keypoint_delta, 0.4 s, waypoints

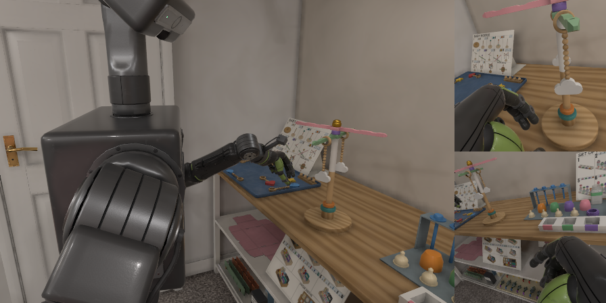R 141 394 304, -35 59 73, 87 -9 49, 47, tips 15 4 125, 16 89 126, 6 43 74, -10 40 66, -21 39 60. L 213 364 977, 52 85 2, -36 24 -90, 31, tips 15 -24 124, 23 -69 125, 6 -70 125, -10 -40 66, -22 -39 60. Base. Camera 1383, 0 27 96, 100 0 0

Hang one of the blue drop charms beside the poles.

R500500500504499503497500498t500500500m500500500r500500499l500500500 L517508532429521490464526480t500501500i500499500m500501500r500500500l500500500 B500500500
